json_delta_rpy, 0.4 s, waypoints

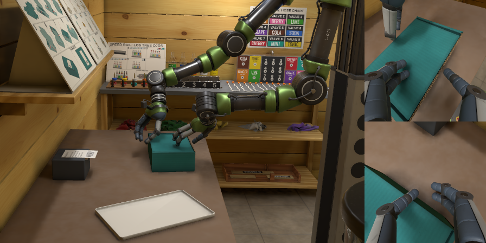R 686 -2 882, 42 31 -86, 68 -73 7, 25, tips 0 -22 146, 12 20 147, -12 20 146. L 526 40 889, 50 -48 -72, -81 -56 -18, 71, tips 0 46 146, 12 -45 147, -12 -39 147. Base. Camera 647 1706 1422, -6 -96 -27, -100 5 3

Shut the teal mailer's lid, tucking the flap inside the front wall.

{"right": {"position": {"x": -0.2, "y": -4.0, "z": 12.0}, "rotation": {"roll": 0.0, "pitch": -0.1, "yaw": 0.0}, "grip": 0.28, "thumb": {"thumb_x": 0.0, "thumb_y": -5.1, "thumb_z": 0.0}, "index": {"index_x": 0.0, "index_y": 6.0, "index_z": 0.0}, "middle": {"middle_x": 0.0, "middle_y": 6.0, "middle_z": 0.0}}, "left": {"position": {"x": -1.9, "y": 2.1, "z": 6.0}, "rotation": {"roll": -1.1, "pitch": 2.3, "yaw": 0.2}, "grip": 0.52, "thumb": {"thumb_x": 0.0, "thumb_y": 0.2, "thumb_z": 0.0}, "index": {"index_x": 0.0, "index_y": -0.3, "index_z": 0.0}, "middle": {"middle_x": 0.0, "middle_y": 12.7, "middle_z": -0.6}}, "base": {"forward": 0.2, "left": 0.0, "turn_left": 0.0}}
